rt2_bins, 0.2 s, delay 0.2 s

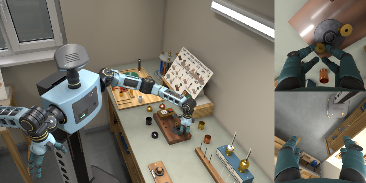R 271 -389 424, 0 0 -100, 0 100 0, 112, tips 19 -66 131, 19 66 131, -19 66 131, -19 -66 131. L 581 371 72, 0 0 -100, -22 97 0, 20, tips 19 18 131, 19 -18 131, -19 -10 129, -19 12 129. Base. Camera 854 -699 1175, -41 69 -59, 86 51 0

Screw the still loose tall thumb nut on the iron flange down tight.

0 128 128 128 128 128 128 0 128 128 128 128 128 128 128 128 128 128 128 128 124 123 128 128 127 44 246 128 127 128 128 129 128 128 128 128 128 128 129 128 128 128
